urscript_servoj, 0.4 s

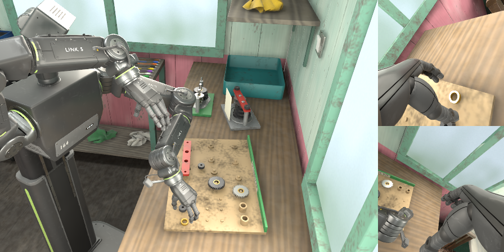R joints 153 17 -113 109 110 -69 83, 424 7 416, 0 0 -100, 100 0 0, 81, tips 13 -10 103, 18 89 104, 3 90 105, -11 90 102, -24 88 86. L joints 70 29 -90 106 35 -72 73, 514 20 61, 0 0 -100, -98 21 0, 64, tips 12 -1 104, 20 -78 105, 6 -77 105, -8 -34 55, -18 -33 50. Torso joints 750. Base. Camera 836 -567 883, -38 73 -57, 89 46 0
servoj([2.6670, 0.3014, -1.9758, 1.8988, 1.9176, -1.2065, 1.4439]) # right
rq_move(0) # right
set_thumb([0.013, -0.010, 0.103]) # right
set_index([0.018, 0.089, 0.104]) # right
set_middle([0.003, 0.090, 0.105]) # right
set_ring([-0.011, 0.090, 0.102]) # right
set_little([-0.024, 0.088, 0.086]) # right
servoj([1.2179, 0.5002, -1.5765, 1.8587, 0.6077, -1.2619, 1.2798]) # left
rq_move(53) # left
set_thumb([0.012, -0.001, 0.104]) # left
set_index([0.020, -0.078, 0.105]) # left
set_middle([0.006, -0.077, 0.105]) # left
set_ring([-0.008, -0.034, 0.055]) # left
set_little([-0.018, -0.033, 0.050]) # left
set_torso([0.750])
set_base([0.000, 0.000, 0.0000])

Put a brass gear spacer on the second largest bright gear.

servoj([1.2077, 0.5015, -1.5811, 1.8496, 0.5966, -1.2496, 1.2794]) # left
rq_move(77) # left
set_thumb([0.012, -0.007, 0.104]) # left
set_index([0.020, -0.073, 0.105]) # left
set_middle([0.006, -0.071, 0.105]) # left
set_little([-0.018, -0.033, 0.049]) # left
set_base([0.000, 0.000, 0.0001])
